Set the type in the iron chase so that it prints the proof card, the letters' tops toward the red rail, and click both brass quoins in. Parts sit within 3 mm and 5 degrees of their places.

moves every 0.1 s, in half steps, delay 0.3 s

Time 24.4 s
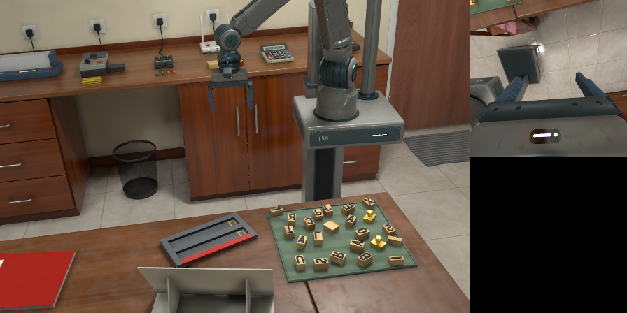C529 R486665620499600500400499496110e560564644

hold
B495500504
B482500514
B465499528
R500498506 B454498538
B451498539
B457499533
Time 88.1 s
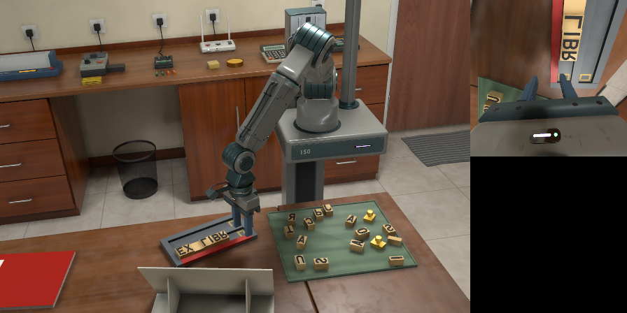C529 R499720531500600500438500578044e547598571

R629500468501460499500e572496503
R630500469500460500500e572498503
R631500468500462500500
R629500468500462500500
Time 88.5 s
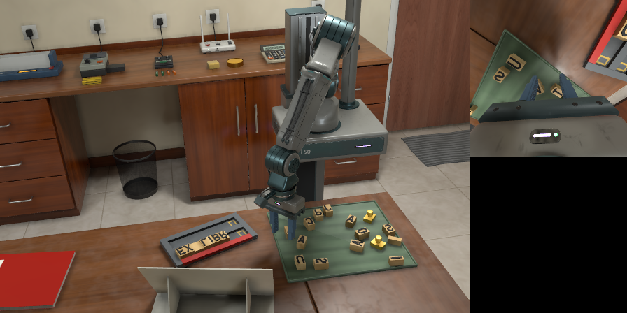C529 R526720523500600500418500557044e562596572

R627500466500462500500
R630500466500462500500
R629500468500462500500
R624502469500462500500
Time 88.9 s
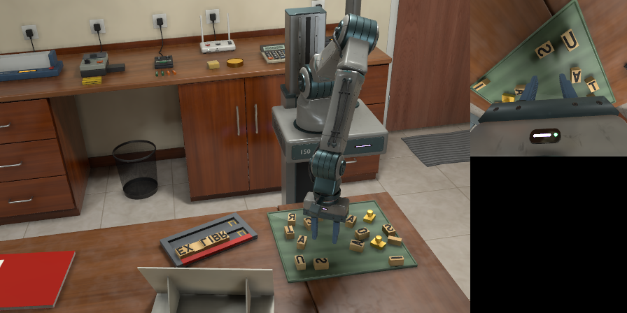C529 R554720516500600500405500532044e575596573

R615502471500466500500
R601508475500472500500
R575514479499482499500
R549516488
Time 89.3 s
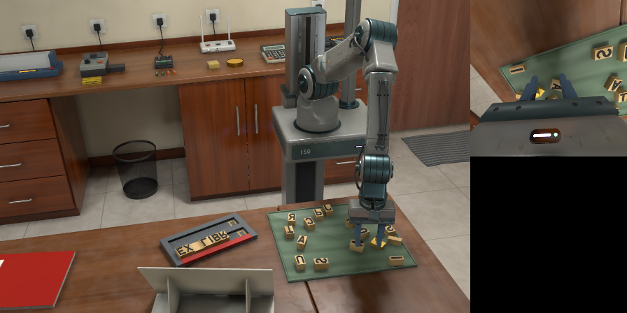C529 R580720509499600500400499505044e587601574

R522510493e515514498
hold
R500500500
R499498501
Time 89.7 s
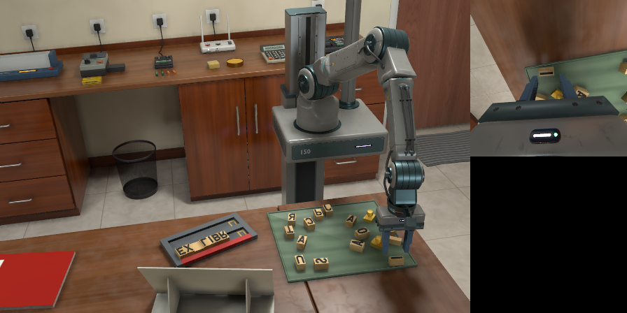C529 R592723506500600500400500497044e593605573

R500502503500498500500
R501512501
R503522500
R503526500
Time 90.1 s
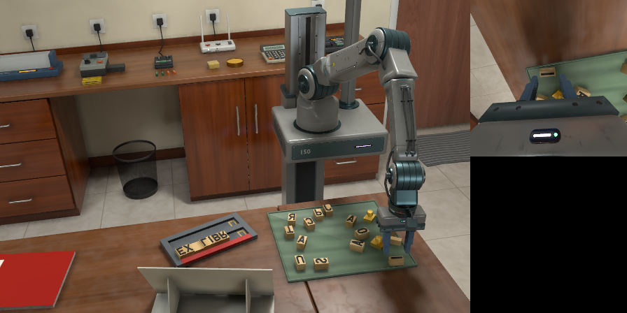C529 R592723506500600500400500496044e593605573

R500524500
R499520501
R500512500
R500506500
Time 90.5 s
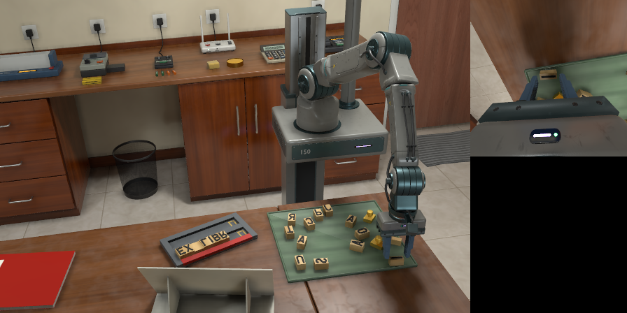C529 R592728506500600500400500496044e593608571

hold
R499500501500500500483
hold
R500500500
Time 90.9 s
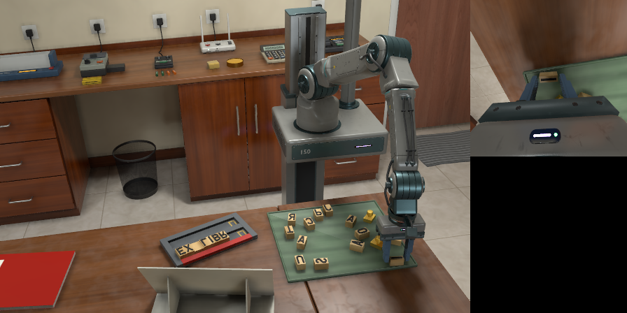C529 R592730506500600500400500496044e593609570

hold
hold
R500500500500500500490
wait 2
R497470500
R489442503500502500500
R451434515500508500500
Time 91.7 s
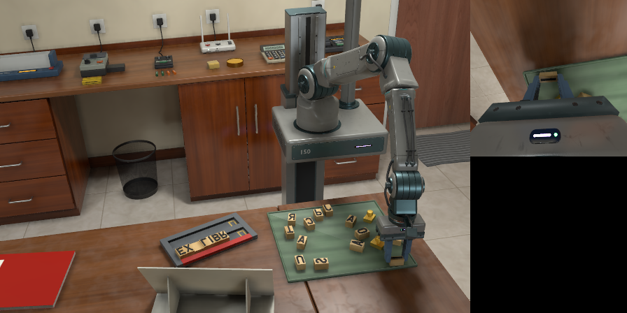C529 R592730506500600500400500496035e593609570

R412448526500516500500
R384470533501528499500
R375488538501536499500
R372498538501540501500e450480501
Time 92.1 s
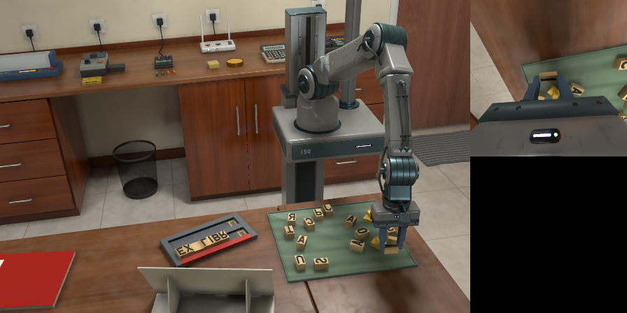C529 R583718509500600499400500502035e588599575

R373500536501540501500e452486500
R372500538500540500500e448488498
R372500538500540500500
R372500538500540500500
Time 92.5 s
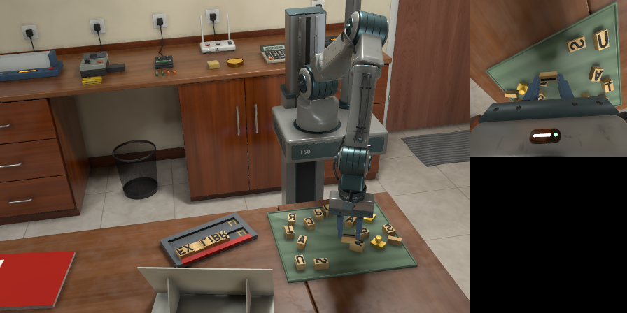C529 R556716517500600500405500530035e576594576

R373500536500540500500
R373500536500540500500
R372500538501540501500
R372500538501542501500
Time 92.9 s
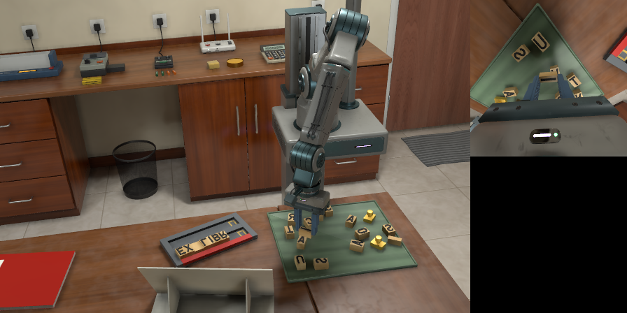C529 R528716526500600500418500557035e563593575

R374500535500540500500
R383504534500536500500
R395510530499530501500
R420518523499522501500
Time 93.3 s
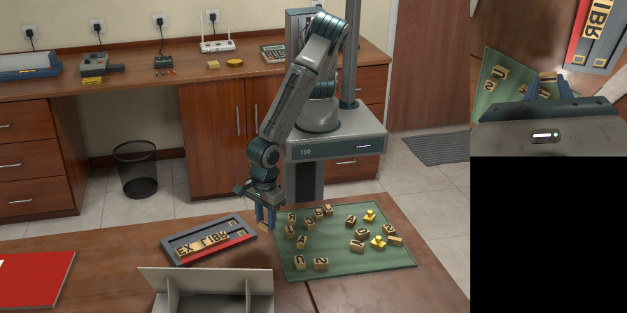C529 R501716534500600500438500579035e549595574

R447524517500512500500e468526487
R475518507
hold
R500500500
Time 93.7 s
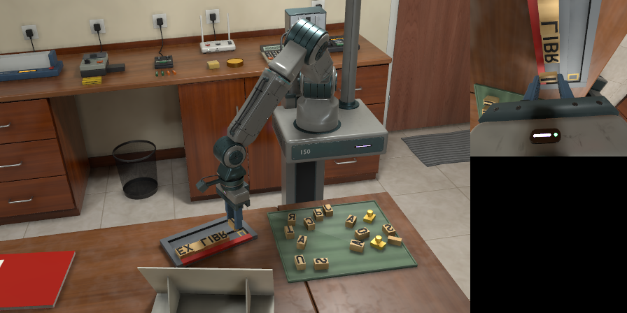C529 R483720540500600500452500588035e538600572

hold
hold
R500506500
R500514500
R500522500
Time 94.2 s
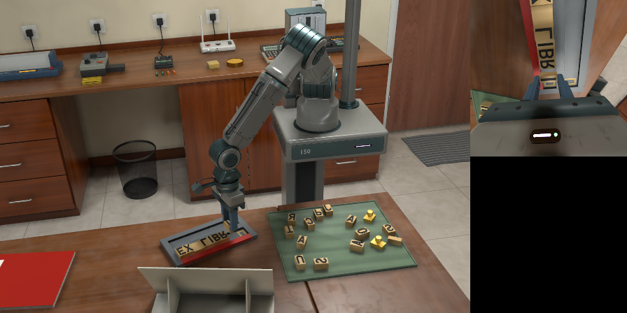C529 R482721540500600500452500588035e538601572

R500526500
R500524500
R499520499
R497514497
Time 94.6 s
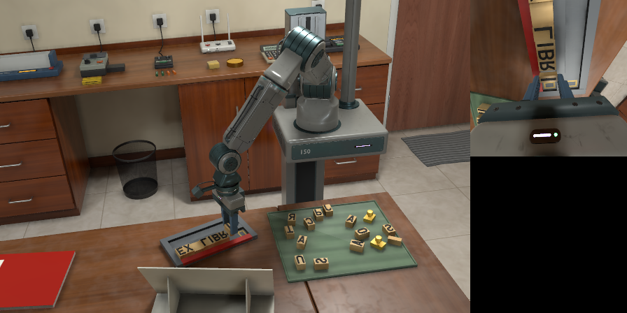C529 R482725540500600500452500588035e537603571

R496510499
hold
hold
hold
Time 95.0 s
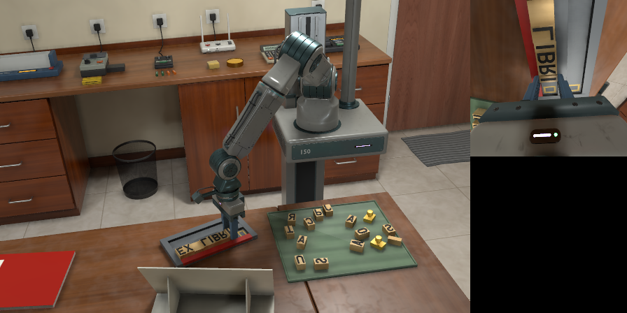C529 R482728539500600500452500588035e535605569

R500500500500500500510
R500500500500500500509
hold
hold
R503486500
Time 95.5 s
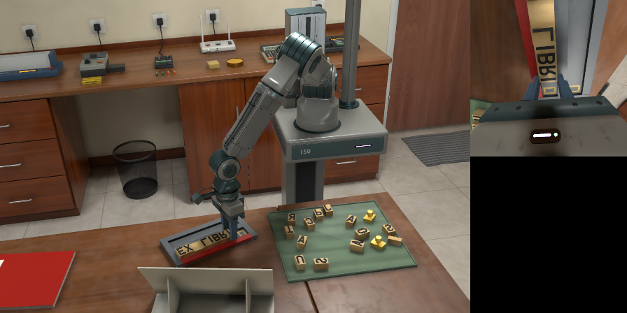C529 R482729539500600500452500588045e535605569

R511462499
R543452501500502500500
R585464501500504500500
R616480500500506500500
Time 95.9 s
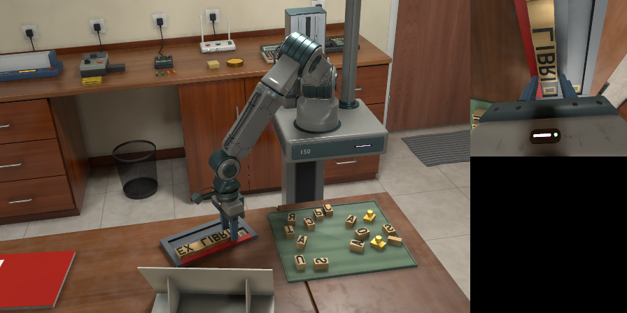C529 R482727539500600500452500588044e537603571

R629492500500508500500
R629498500501510501500
R629500500501510501500e588482512
R629500500501510499500e587486517
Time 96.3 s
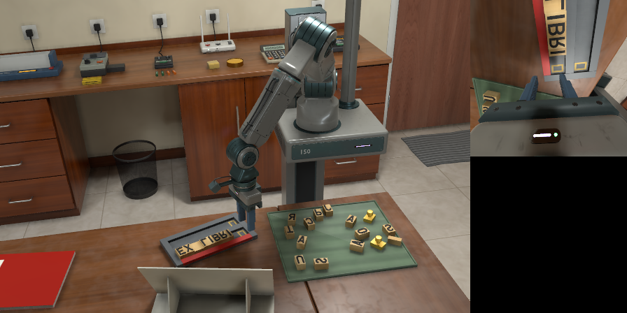C529 R501720539500600499455501589044e551594574

R629500500500508497500e583488521
R629500500500508500500e582490523
R629500500500510500500e582492525
R629500500501510499500
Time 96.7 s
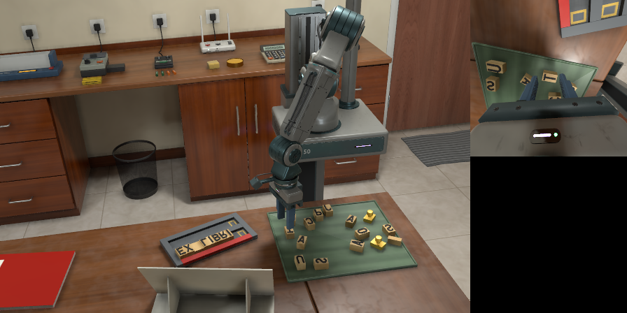C529 R529720539500600500462500593044e570591578

R629500500501508499500
R629500500500508500500
R628500502500508500500
R623502501500508500500
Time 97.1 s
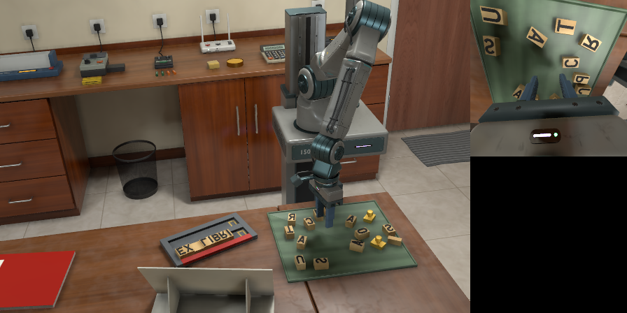C529 R556720538500600500469500595044e588590583

R612504498500508500500
R592508499500506500500
R568516499
R541516499500502497500
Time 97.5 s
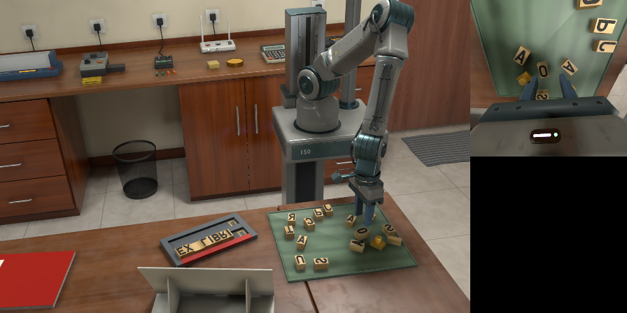C529 R583720538499600500474500597044e604592591

R517508499
hold
hold
R503504500
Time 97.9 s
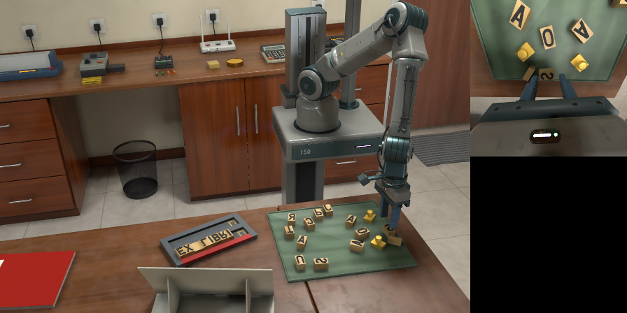C529 R596723538500600500477500597044e609594592

R507508498500498500500
R507512498
R503514500
R499520499e510516492
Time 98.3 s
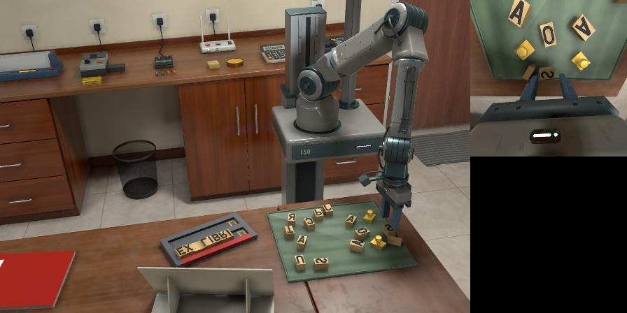C529 R597723538500600500477500597044e609595591

R499524499e509518490
R500520500e504514490
R500512500e500506492
R499508499e500504494
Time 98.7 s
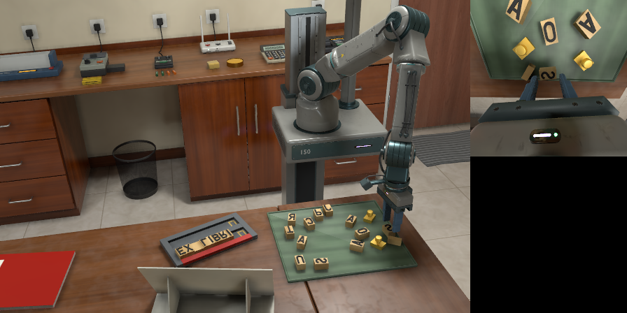C529 R597727538500600500476500597044e611598590

Re500504497
hold
R500498500500500500483
hold
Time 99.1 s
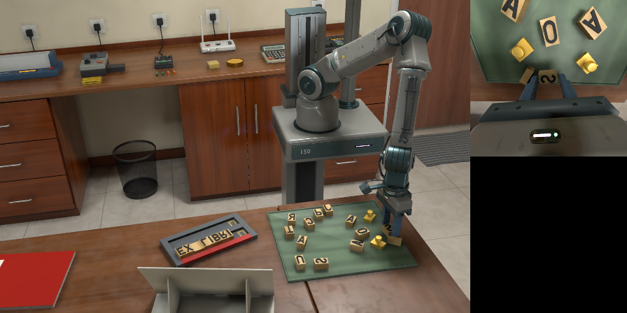C529 R597730537500600500476500597044e610599588

hold
hold
hold
hold
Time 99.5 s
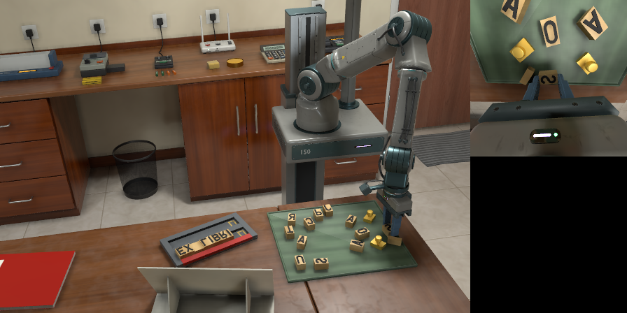C529 R597730537500600500476500597035e611599588

R499472501
R492444500
R455436502500498500500
R412450505500496500500
R383470502500494500500
R373488504500492500500
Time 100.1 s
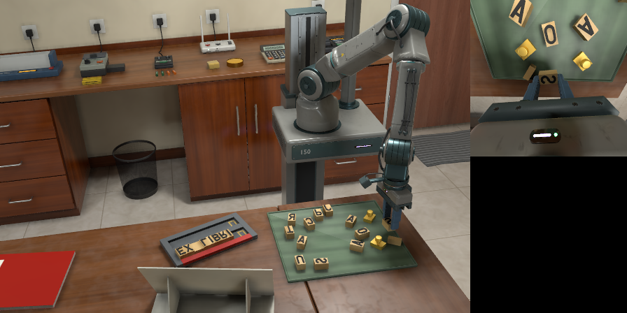C529 R594721538500600500475500597035e608593592

R370498504501492501500
R370500504501492501500
R370500504500490500500
R370500504500490500500
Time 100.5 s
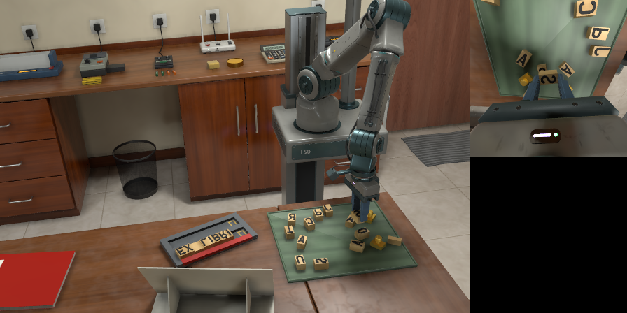C529 R567717539500600500470500595035e592588587

R371498502500492500500e425506473
R371500502499492501500e428510475
R371500502499490501500
R370500504500490500500
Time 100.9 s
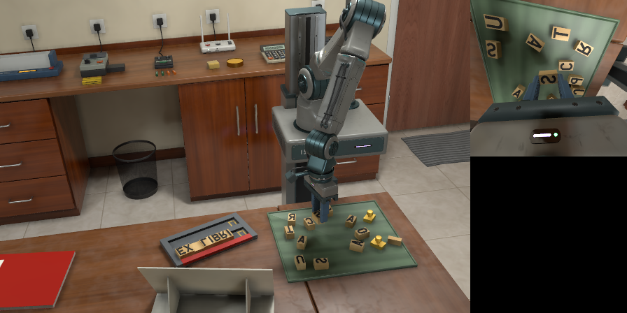C529 R540716540501600500464500593035e575588581

R370500504500492500500
R371500502500492500500
R381504503499492501500
R395510503499492501500
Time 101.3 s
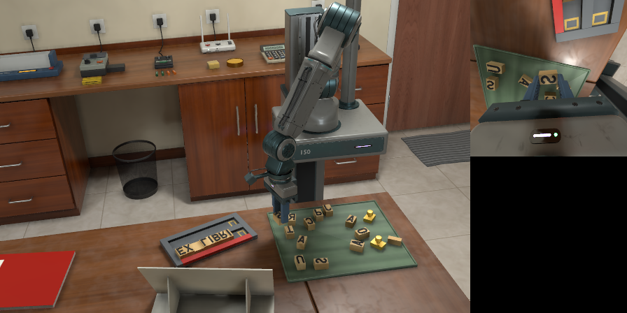C529 R512717541501600500458500591035e557591577

R421518501
R448524501
R475516501
hold
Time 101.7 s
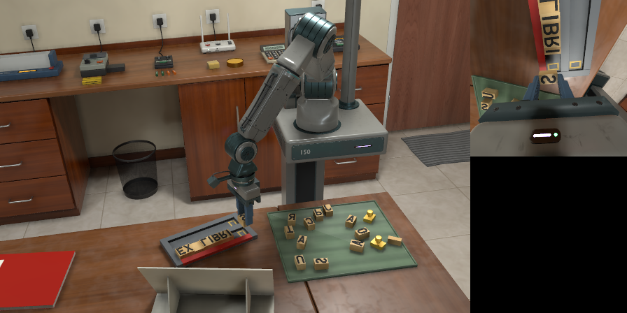C529 R489719542500600500453500588035e542596574

hold
hold
R501510499
R503518500500498500500
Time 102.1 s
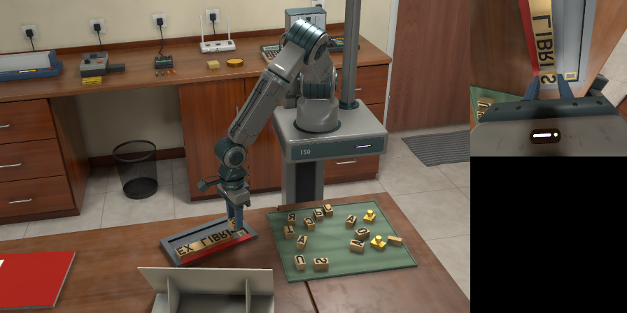C529 R486721542500600500453500588035e539598573

R503524500
R501526499
R499524499
R499520499
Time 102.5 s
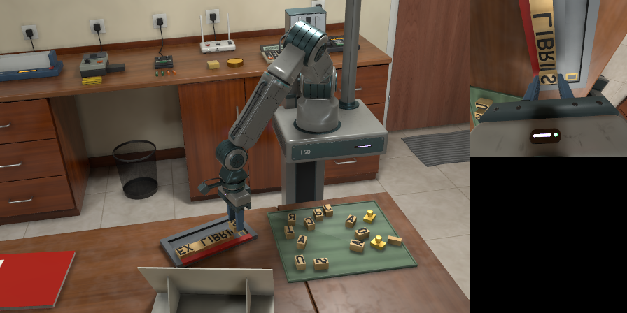C529 R487724542500600500452500588035e539600572

R496514499
R494508497
R497504497
hold
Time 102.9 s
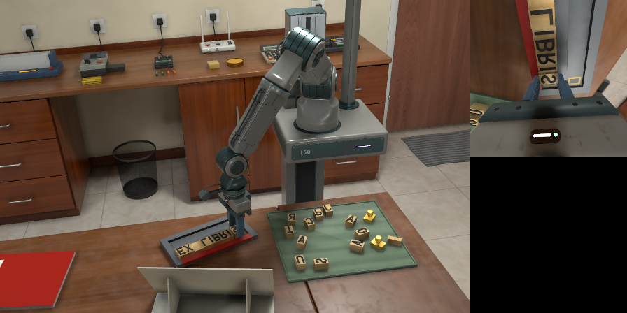C529 R486729542500600500452500588035e537603571

hold
R500502500500500500510
R500502500500500500509
hold
hold
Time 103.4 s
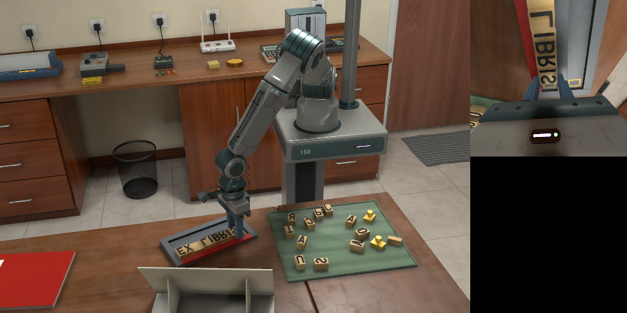C529 R486729541500600500452500588035e537603571

R504484501e513492501
R514460502
R540450506500504500500
R577462513500508500500
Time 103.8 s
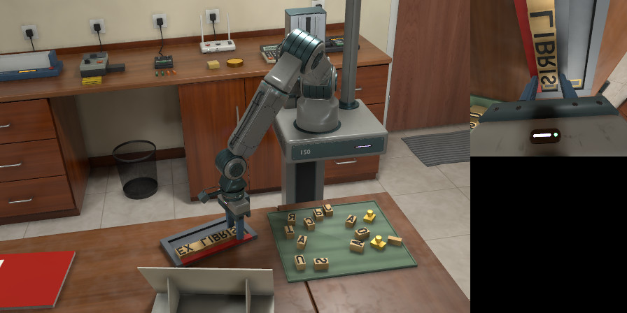C529 R486729541500600500452500588044e538603571

R601478516500512500500
R614490517500514500500
R613498518501516499500
R613502518501514499500
